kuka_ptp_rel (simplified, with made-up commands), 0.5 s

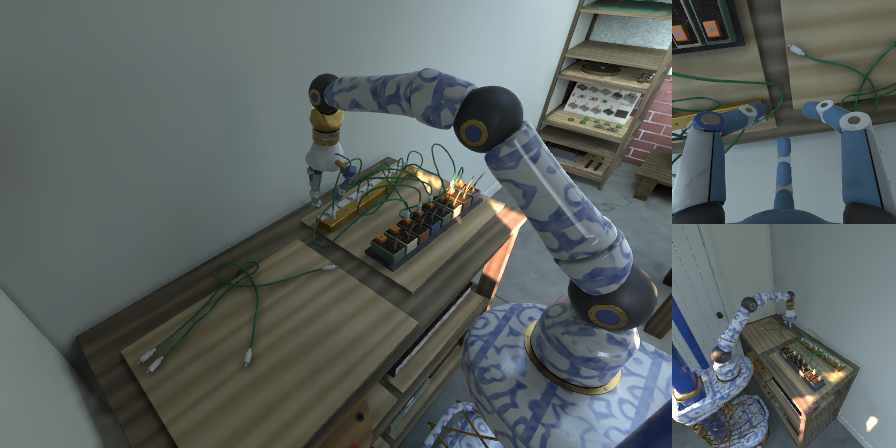R joints -10 40 -9 61 8 76 -49, 641 65 1036, 6 4 -100, 63 77 7, 49, tips 0 -32 146, 28 16 146, -29 17 147. Torso joints 520. Base. Camera 101 562 1537, 56 -55 -63, -72 -69 -3

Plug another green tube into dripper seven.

PTP_REL {A1 -4.45, A2 0.62, A3 0.98, A4 19.23, A5 2.34, A6 -20.53, A7 -1.36}
